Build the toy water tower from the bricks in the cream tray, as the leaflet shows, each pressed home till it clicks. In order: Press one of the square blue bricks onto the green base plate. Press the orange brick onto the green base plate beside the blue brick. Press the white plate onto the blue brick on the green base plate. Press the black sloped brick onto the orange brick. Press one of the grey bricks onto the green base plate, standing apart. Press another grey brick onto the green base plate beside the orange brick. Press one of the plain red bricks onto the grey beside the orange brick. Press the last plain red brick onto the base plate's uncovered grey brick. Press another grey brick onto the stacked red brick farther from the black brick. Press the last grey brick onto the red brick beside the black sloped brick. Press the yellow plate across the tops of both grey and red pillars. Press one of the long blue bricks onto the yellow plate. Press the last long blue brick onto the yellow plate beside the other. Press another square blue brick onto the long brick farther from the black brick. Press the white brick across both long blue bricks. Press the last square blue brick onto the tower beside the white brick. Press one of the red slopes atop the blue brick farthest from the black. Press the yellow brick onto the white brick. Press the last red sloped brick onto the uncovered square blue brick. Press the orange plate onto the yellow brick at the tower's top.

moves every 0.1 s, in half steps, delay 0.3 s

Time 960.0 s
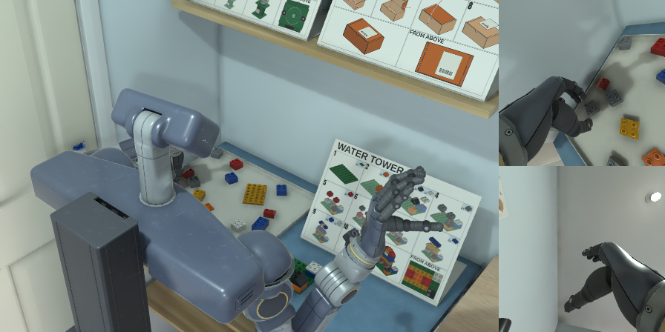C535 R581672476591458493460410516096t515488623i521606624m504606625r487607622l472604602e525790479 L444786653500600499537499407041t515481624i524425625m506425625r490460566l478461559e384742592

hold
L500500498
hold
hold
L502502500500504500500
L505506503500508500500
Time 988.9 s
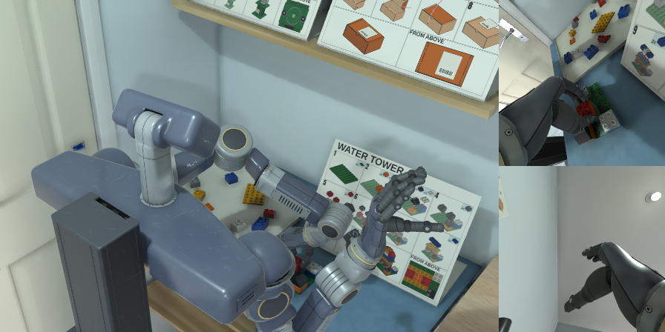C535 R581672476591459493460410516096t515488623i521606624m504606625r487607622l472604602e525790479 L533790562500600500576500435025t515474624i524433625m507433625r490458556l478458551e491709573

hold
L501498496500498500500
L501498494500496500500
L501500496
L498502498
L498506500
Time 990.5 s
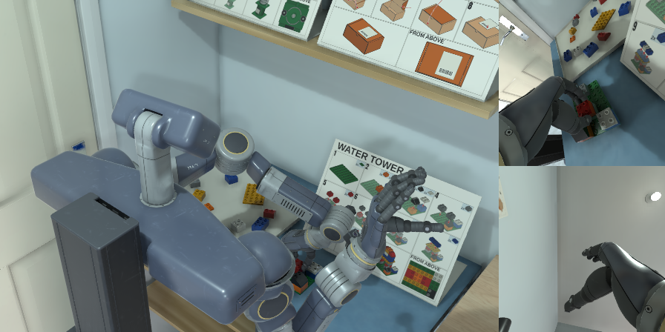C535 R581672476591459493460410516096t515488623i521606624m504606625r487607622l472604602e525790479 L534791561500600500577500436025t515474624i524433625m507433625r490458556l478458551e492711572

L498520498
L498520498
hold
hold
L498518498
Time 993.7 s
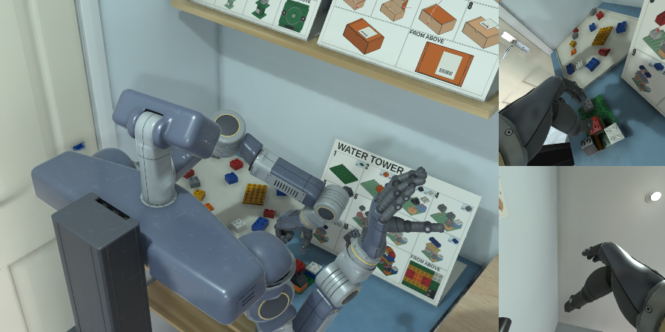C535 R581672476591459493460410516096t515488623i521606624m504606625r487607622l472604602e525790479 L531779570500600500571500430041t515481624i523425626m507425626r490460566l479461560e487702577

L463488598500540500500e425472549
L463492598500540500500e418494555
L463494598500540500500e414502552
L463498598502540500500e409512549
L463500598502538498500
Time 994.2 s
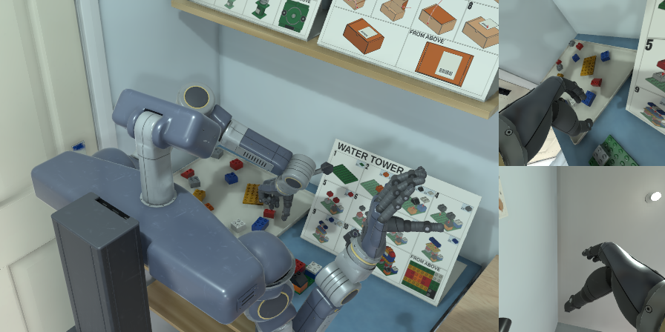C535 R581672476591459493460410516096t515488623i521606624m504606625r487607622l472604602e525790479 L522774597500600500542500409041t515481624i523425626m507425626r490460566l479461560e468691592

L463502598500538498500
L464502596500540500500
L464506596500540500500
L465508599500540498500e416534518
L465508599500540498500e425538514
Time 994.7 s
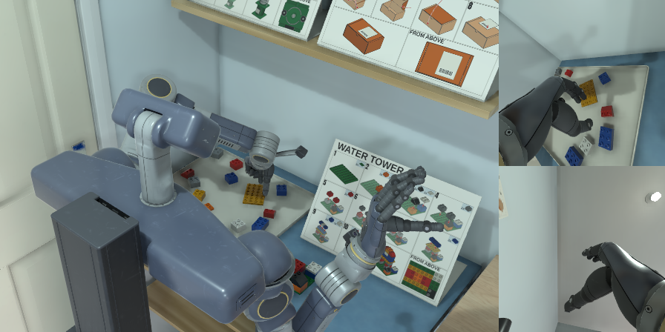C535 R581672476591458493460410516096t515488623i521606624m504606625r487607622l472604602e525790479 L512774625500600500505500400041t515481624i523425626m507425626r490460566l479461560e443693604

L463512598500538498500e439530507
L464514596500538498500
L466516597500540500500
L468520597500540500500
L468524593500538498500
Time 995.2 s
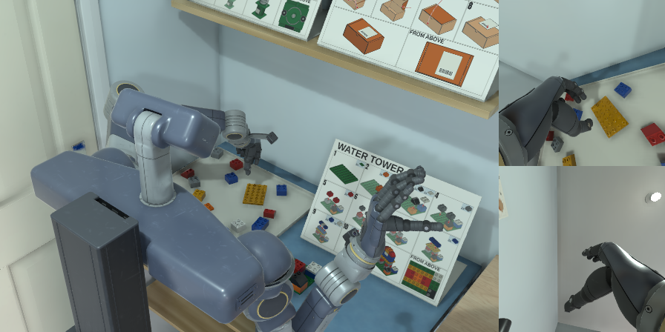C535 R581672476591458493460410516096t515488623i521606624m504606625r487607622l472604602e525790479 L502777653500600499467499406041t515481624i523425626m507425626r490460566l479461560e422700608

L470530586500538498500
L472534576502538498500
L480534551502532498500
L489530528502526500500
L495520511502518500500
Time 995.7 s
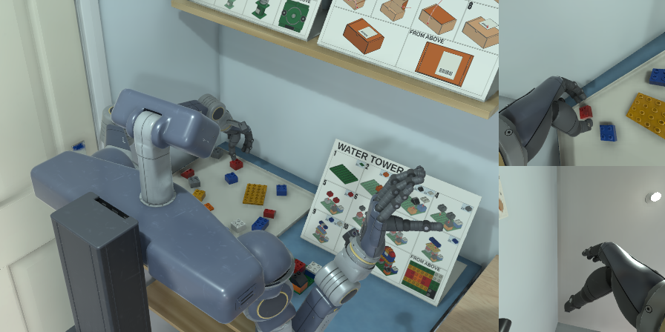C535 R581671476591458493460410516096t515488623i521606624m504606625r487607622l472604602e525790479 L493784679500600499435499424041t515481624i523425626m507425626r490460566l479461560e416717610

L498512502500510500500
hold
hold
L500498498
hold
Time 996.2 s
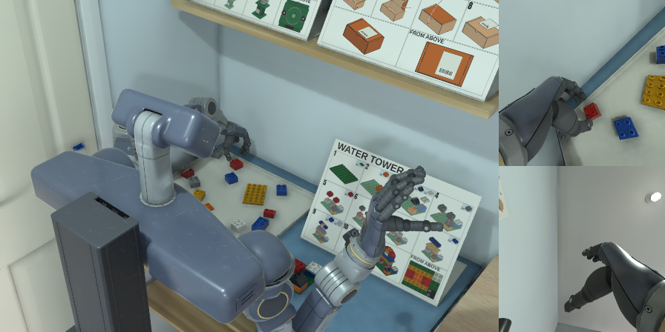C535 R581672476591458493460410516096t515488623i521606624m504606625r487607622l472604602e525790479 L491790685500600499422499437041t515481624i523425626m507425626r490460566l479461560e423728609

hold
hold
hold
L501498496
L501496494
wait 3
L498506498502502500500
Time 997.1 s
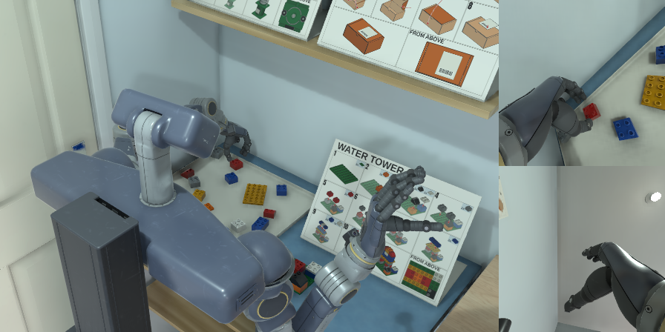C535 R581672476591458493460410516096t515488623i521606624m504606625r487607622l472604602e525790479 L491790685500600499422499437041t515481624i523425626m507425626r490460566l479461560e423729609

L497512497e504500501
L497516497
L498518500
L500520498
L499518496t500496500i500504500m500505500
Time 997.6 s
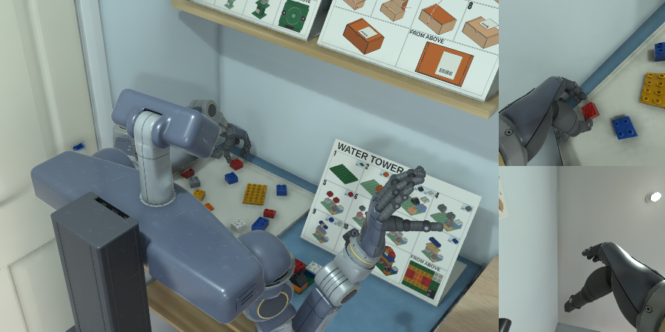C535 R581671476591458493460410516096t515488623i521606624m504606625r487607622l472604602e525790479 L491792685499600500422500438041t515481624i523425626m507425626r490460566l479461560e423729609

L499512496t500495500i500505500
L500506498t500495500i500505500m500506500
L500502498t500496500i500505500m500506500
Lt500497500i500505500m500506500
Lt500501500i500506500m500501500
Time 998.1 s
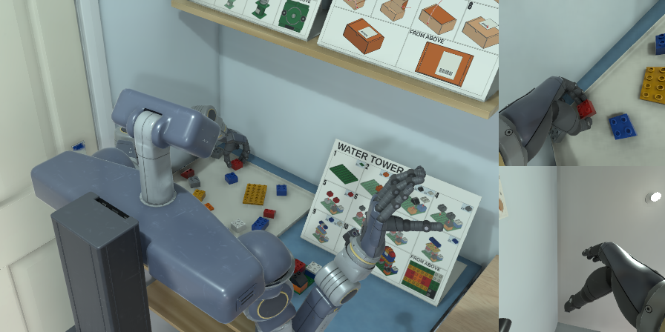C535 R581672476591458493460410516096t515488623i521606624m504606625r487607622l472604602e525790479 L491797685500600500422500438033t515478624i523429626m507429626r490460566l479461560e423731609

Lt501493499i500503499m499504498
Lt502477494i499509497m499510496r500500498l500499498
Lt504464487i498515495m499516493r500500497l501500497
Lt504463485i498517494m499517492r500500497l501500497
Lt504463485i498519493m499519492r500500497l501500497
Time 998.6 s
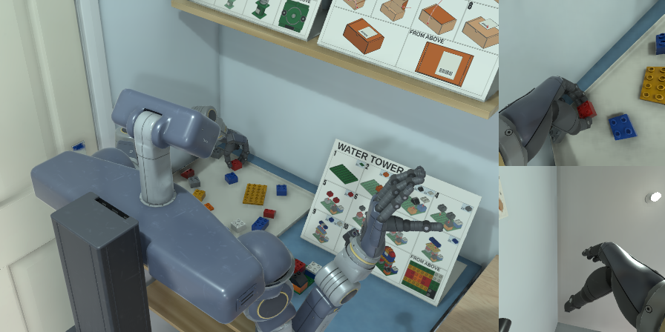C535 R581672476591458493460410516096t515488623i521606624m504606625r487607622l472604602e525790479 L491797685500600500422500438028t515477624i524434626m506434625r490460566l479461560e424732609

L501496496r500500497
L501484494r500500497l500500498
L501470488r500500497l500500498
L508458465500498500500
L516454440t504463484r500499498l500499498
